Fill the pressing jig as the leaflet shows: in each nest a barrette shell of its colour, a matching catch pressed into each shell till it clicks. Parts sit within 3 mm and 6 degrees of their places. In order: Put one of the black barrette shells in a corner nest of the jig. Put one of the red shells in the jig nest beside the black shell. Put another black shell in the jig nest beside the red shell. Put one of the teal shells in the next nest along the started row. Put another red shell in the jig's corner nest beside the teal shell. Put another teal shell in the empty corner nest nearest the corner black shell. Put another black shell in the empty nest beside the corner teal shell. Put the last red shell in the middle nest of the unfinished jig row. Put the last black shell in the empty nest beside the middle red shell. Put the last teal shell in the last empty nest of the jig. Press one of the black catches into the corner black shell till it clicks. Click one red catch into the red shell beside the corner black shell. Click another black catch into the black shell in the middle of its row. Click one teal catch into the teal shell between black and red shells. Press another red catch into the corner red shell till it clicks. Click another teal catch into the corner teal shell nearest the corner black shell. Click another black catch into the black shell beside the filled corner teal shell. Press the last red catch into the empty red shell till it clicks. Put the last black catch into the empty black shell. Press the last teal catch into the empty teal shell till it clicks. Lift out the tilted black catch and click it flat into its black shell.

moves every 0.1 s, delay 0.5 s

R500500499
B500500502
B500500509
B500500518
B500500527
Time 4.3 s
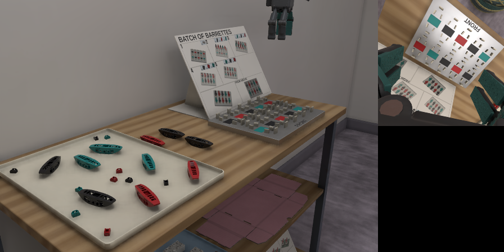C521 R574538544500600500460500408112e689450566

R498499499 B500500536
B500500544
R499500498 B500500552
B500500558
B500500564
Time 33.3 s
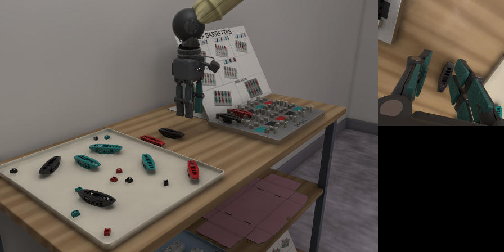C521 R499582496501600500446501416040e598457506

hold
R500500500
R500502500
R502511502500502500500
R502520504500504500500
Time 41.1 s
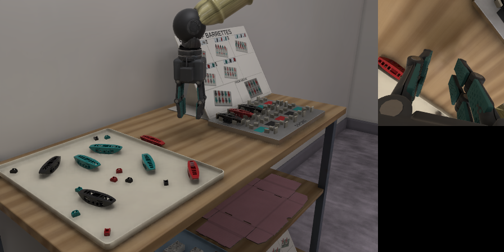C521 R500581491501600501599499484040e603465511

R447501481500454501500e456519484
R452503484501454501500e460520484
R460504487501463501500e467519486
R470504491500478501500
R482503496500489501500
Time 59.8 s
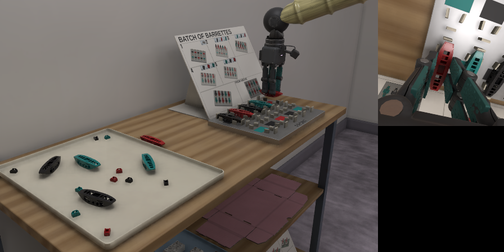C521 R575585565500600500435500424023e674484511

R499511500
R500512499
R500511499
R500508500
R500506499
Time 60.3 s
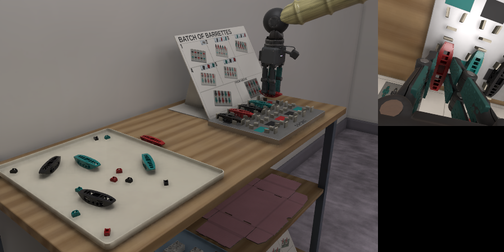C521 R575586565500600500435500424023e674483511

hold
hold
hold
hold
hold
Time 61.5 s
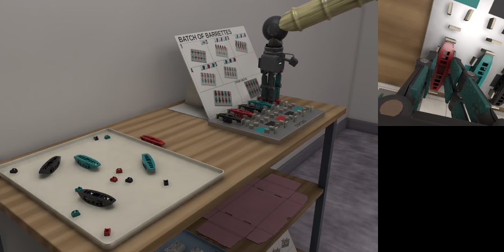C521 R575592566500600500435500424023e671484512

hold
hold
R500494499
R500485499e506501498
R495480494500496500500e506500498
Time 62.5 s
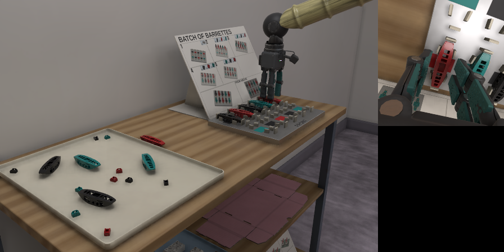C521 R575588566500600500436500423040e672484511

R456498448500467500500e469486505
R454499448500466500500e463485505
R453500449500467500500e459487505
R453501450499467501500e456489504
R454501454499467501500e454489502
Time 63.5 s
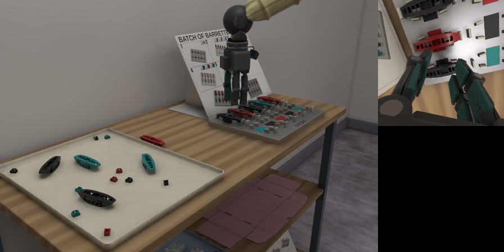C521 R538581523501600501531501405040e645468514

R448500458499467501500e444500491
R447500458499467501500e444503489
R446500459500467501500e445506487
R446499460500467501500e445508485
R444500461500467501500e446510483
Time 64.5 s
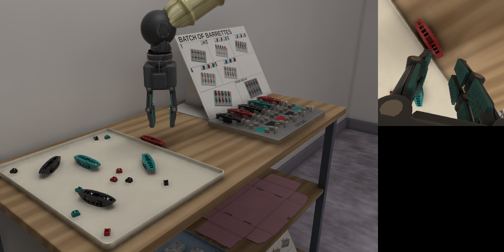C521 R481581474501600500600499507040e584465506

R458504476500473501500e465518480
R469505484500484501500e476514485
R481503491500492501500
hold
R498499500
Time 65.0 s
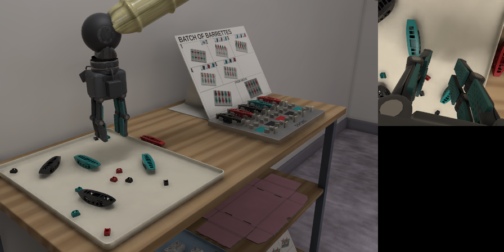C521 R451582454501600500576499565040e556473494

hold
hold
hold
hold
R500500502
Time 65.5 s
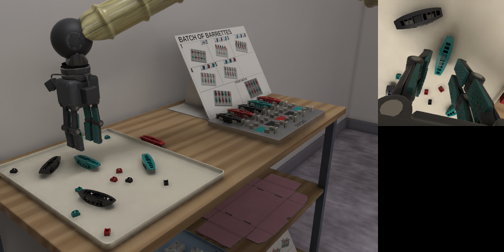C521 R439583448501600500560500580040e543479486

hold
R500500501
hold
hold
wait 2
R500500499
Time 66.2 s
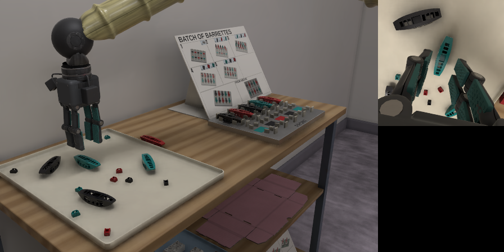C521 R439583449500600500560500580040e544479486

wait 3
R498511502500501500500
R497521504
R498524503
R499521501
R501514500
R500507499e500507502
R500503500e501504502
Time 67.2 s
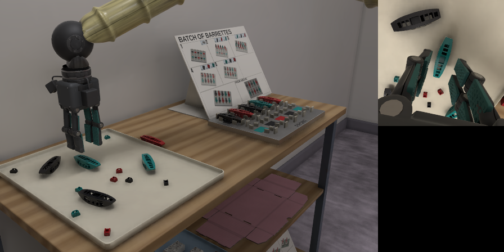C521 R439585449500600500561500579040e543480486

Re500503501
hold
hold
R500499499500500500460
hold
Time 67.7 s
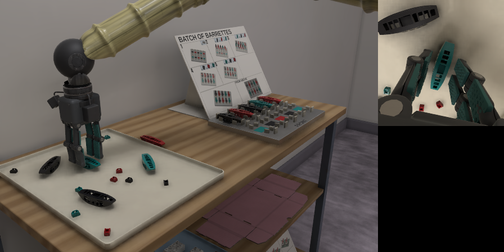C521 R439595450500600500561500579040e541485486

hold
R500500500
R500499500
R500489500
R502478501500502500500
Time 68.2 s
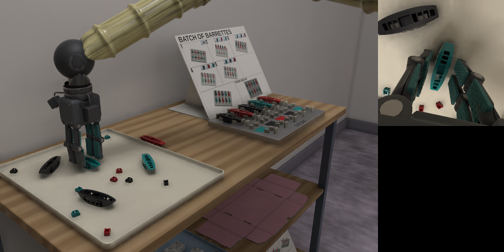C521 R439595450500600500561500579032e541486486

R511474504500510500500
R521478508500519500500
R534483514499530500500e530476516
R545486519499539500500e538475520
R553492523499543499500e543475521
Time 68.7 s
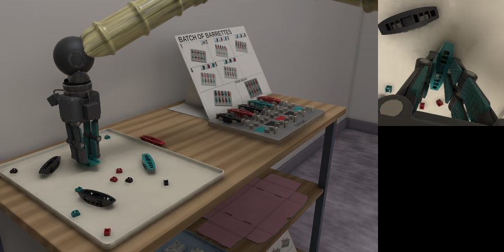C521 R439592450500600500561500579023e542485486

R556497524500544499500e544477519
R557500524500544499500e545478517
R558500524499543499500e546479515
R558499524499543499500e548480514
R558500525500544499500e549482512
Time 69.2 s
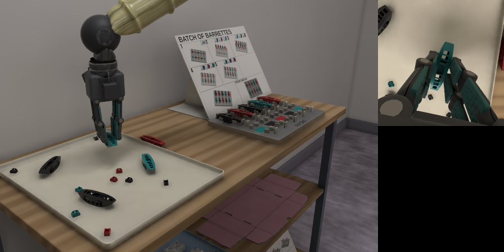C521 R452582456499600500589501546023e555472493

R558500525500544499500e549483510
R558500524500544499500e550485508
R556500523500543499500e550486506
R557500524500544499500e552488505
R557500525500544499500e553490504
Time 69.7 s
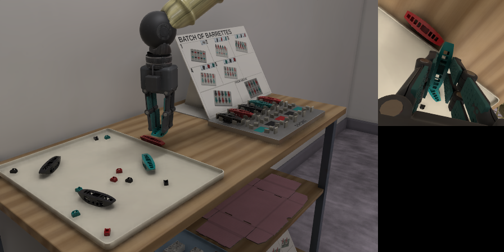C521 R486581470499600500591501459023e580460502

R558500525500544499500e555492502
R558500524500543499500e556495500
R557500524500544499500e557497498
R552503522500544499500e550499496
R546507520500541499500e541500495
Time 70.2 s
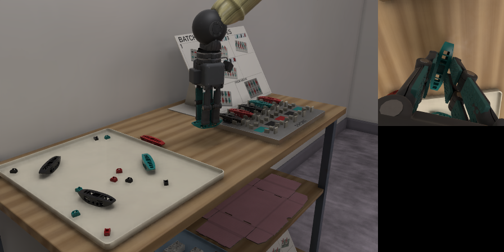C521 R517581483499600500532500405023e608452506

R536508515500530499500e531500496
R524506510500516499500e520502498
R513504506501506499500e509502499
Re503501500
hold
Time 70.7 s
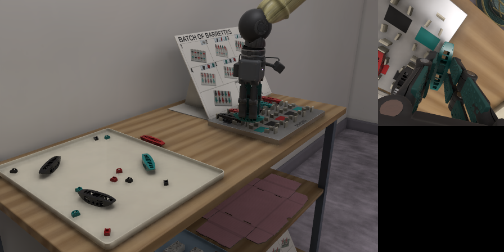C521 R547582495499600499453499412023e639450506

hold
hold
hold
R497503500
R496507501
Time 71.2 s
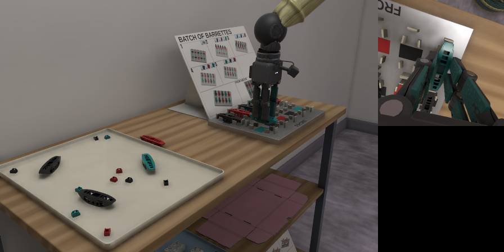C521 R556585499499600500435500424023e650451505

R497511501
R499512500
R500511499
R500508500
R500505500
hold
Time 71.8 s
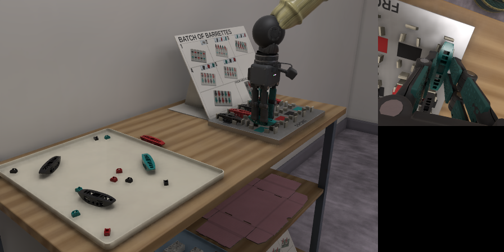C521 R555587500500600500435500424023e648452506

hold
R500502500500500500517
hold
hold
hold
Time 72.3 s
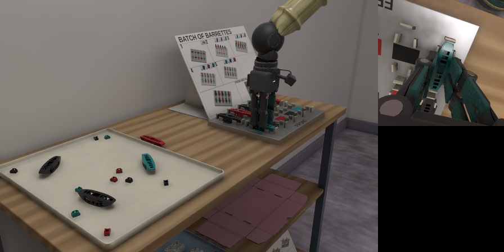C521 R555591500500600500435500424023e645453507

R500494499e504500499
R500484499e510497497
R495480495500495500500e506494496
R487482488500485499500e494493497
R476487478500474499500e479495500
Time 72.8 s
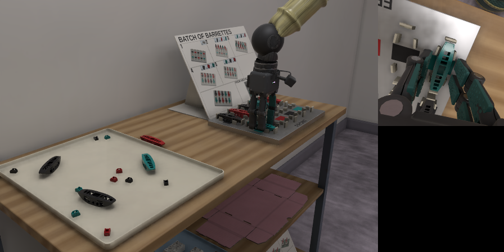C521 R555592500500600500435500424040e644453507

R466489468500463500500e464493500
R459492462500456500500e454493501
R454496457500453500500e445497500
R451500455500453500500e440499498
R450501455500454500500e439501496
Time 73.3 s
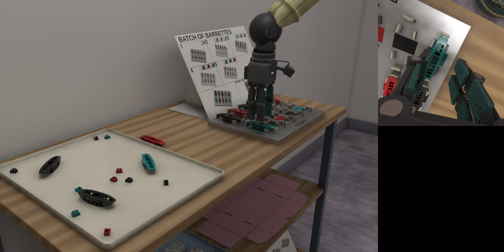C521 R551584496500600500448500415040e646451506

R449500454499453501500e440503494
R450500454499453501500e442506492
R451500455499454501500e444508490
R451500455499454501500e446510488
R450499455500453501500e445512485
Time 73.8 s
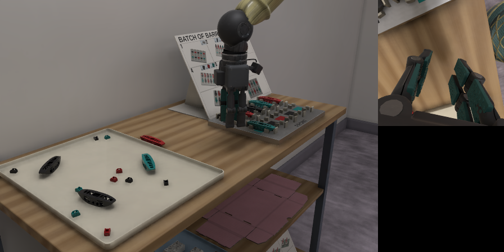C521 R530581477501600501519501402040e619448505

R450500455500453501500e447515484
R450500455500454501500e448516482
R450500456500454500500e450518481
R450499456499454500500e452520480
R450500455499453501500e453521477
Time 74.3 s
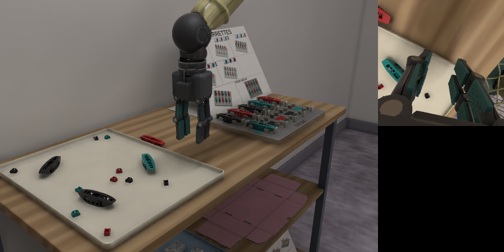C521 R501582450501600500591500459040e587451500

R453501457500453501500e455523476
R457503461500454501500e460525478
R464504469500463501500
R473505477500477501500
R484503486500489501500
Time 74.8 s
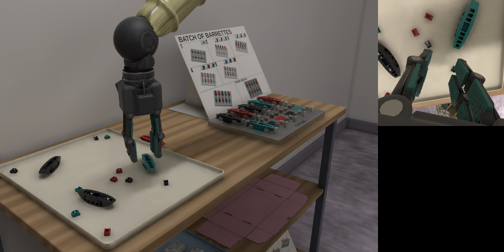C521 R474581426501600500590499544040e558460489

R494501495
hold
hold
hold
R499511501500502500500
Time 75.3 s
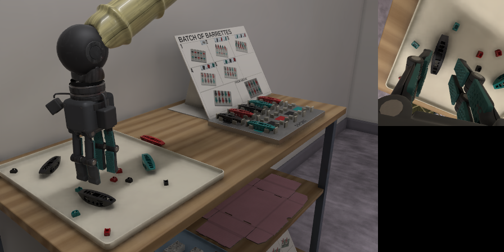C521 R456583409501600500546499589040e538470477

R499521503500503500500e496514502
R499524502
R500520501
R500513500
R500508499
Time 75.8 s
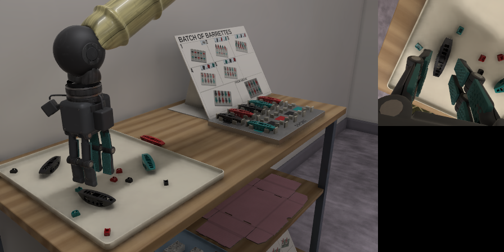C521 R454583408500600500543500590040e537471476

hold
hold
hold
hold
hold
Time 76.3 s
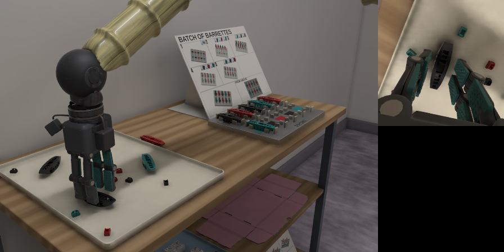C521 R454594409500600500546500589040e534477476

R500500500500500500460
hold
hold
hold
hold
hold
